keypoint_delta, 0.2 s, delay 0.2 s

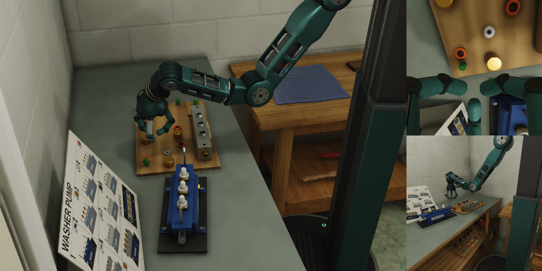R -167 809 1151, -4 100 -1, 83 3 -56, 19, tips 0 -19 136, 15 9 135, -15 9 135. Base. Camera 934, -1 57 82, 100 2 0

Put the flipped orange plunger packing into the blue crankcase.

R502498491497500500505500497t500499501i502501501m498501501 B500500500
